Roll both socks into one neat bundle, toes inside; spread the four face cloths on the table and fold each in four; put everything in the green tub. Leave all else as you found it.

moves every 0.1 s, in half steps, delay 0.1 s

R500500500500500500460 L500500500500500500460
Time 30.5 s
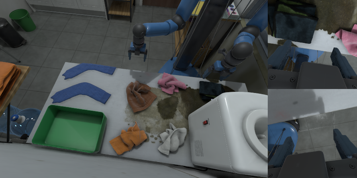C563 R512674396500600500401500516094e578631438 L626662349500600500401500516094e678626405

R514500497500496500460 L507502507500500500460
R533498493500492500460 L517504515500500500460
R559498488500486500500 L532508526500502500500
R582498482500480500469 L544510536
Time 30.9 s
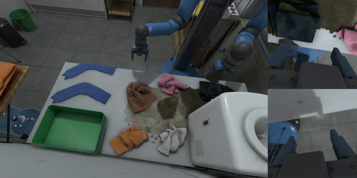C563 R516674395500600500401500512074e581632439 L629663351500600500401500516094e680627407

R596498479500476500500 L551512541500502500500
R598500479500476500500 L551512543500502500500
R598500479500476498500 L551514543500502500464
R596500479500476498500 L549514543
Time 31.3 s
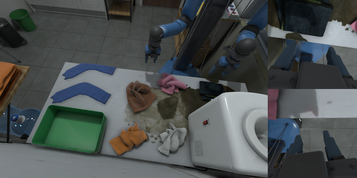C563 R540674390499600500400499491050e594634446 L641666361500600500402500518058e691632418

R596500479500474498500 L549514541502502500500
R596500479500474498500 L549512541502504500500
R598500479500476500500 L551512543
R598500479500476500500 L551514543500502498500
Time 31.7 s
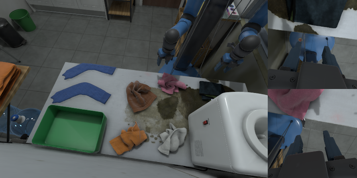C563 R561674385499600501404499473050e599634453 L652669370500600500402500520050e701634429

R597500477498476498500 L551514541
R595500477498476498500 L549514541500502500500
R595500477500476498500 L549514541500502500500
R597500477500476498500 L549512541500502500500
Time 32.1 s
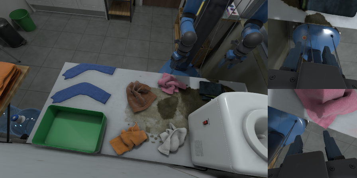C563 R582674380499600500411499455050e599634456 L663672379500600500402500521050e710633441

R586500479500478498500 L544510536500502500500
R564500485500484498500 L534510528500502500500
R539500490500490498500 L520506517
L507502507
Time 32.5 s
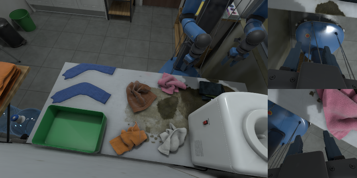C563 R596674377499600500417499445050e597634455 L671674385500600500403500523050e715632449

R502500498
hold
hold
B500499500
B501495500
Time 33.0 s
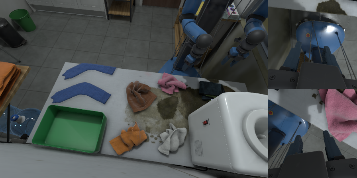C563 R597674377500600500417500444050e597634455 L671674386500600500403500523050e716631450

B501490500
B502485500
B503481500
B504476500
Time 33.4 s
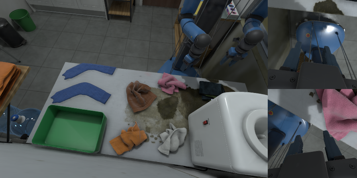C563 R593674377500600500417500444050e594634455 L668674386500600500403500523050e712631450

B504472500
B504467500
B505463500
B505459500
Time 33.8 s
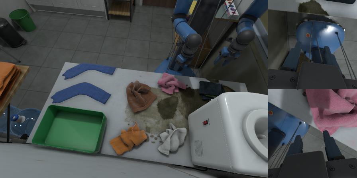C563 R581674377500600500417500444050e581634455 L655674386500600500403500523050e700631450

B506456500
B506453500
B507449500
B507446500
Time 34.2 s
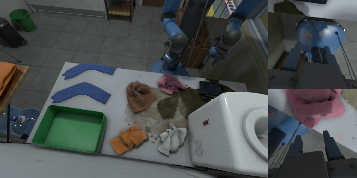C563 R559674378500600500417500444050e556634456 L633674387500600500403500523050e675631451

B508443500
B508441500
B509438500
B509437501
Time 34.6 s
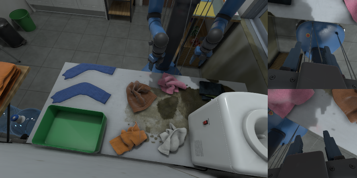C563 R533674378500600500417500444050e530634456 L607674387500600500403500523050e648631451

B509435501
B509434500
B509433500
B509433500
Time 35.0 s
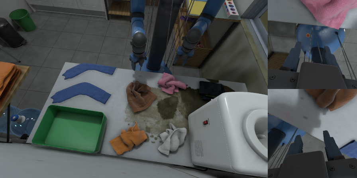C563 R504674379500600500417500444050e500634457 L578674388500600500403500523050e619631452

B509432500
B509433500
B509433500
B509434500
